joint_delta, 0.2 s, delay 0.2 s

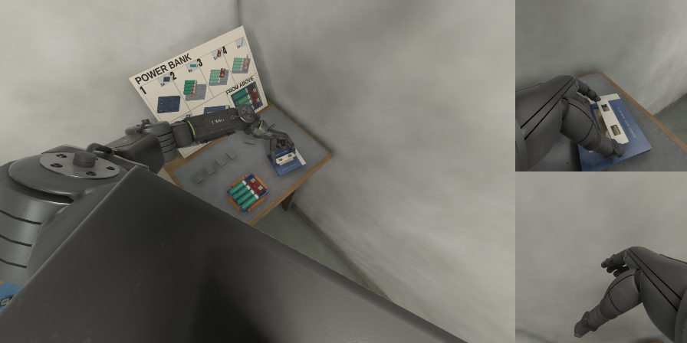R joints -22 141 60 124 -114 51 -7, 495 -47 637, 57 77 -27, 78 -62 -13, 81, tips 13 -10 103, 18 89 104, 3 90 105, -11 90 102, -24 88 86. L joints 36 37 -58 66 -64 50 149, 494 124 38, -41 -58 -71, -82 58 0, 47, tips 12 3 104, 12 -78 105, 5 -37 56, -8 -33 51, -18 -33 46. Torso joints 868. Base. Head 28 63. Camera 110 30 666, 40 21 -89, 47 -88 0

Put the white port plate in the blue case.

Rr500500500 L502508499515499499511485t501477501i502523499m500499497r499499497l500498498 B500500500
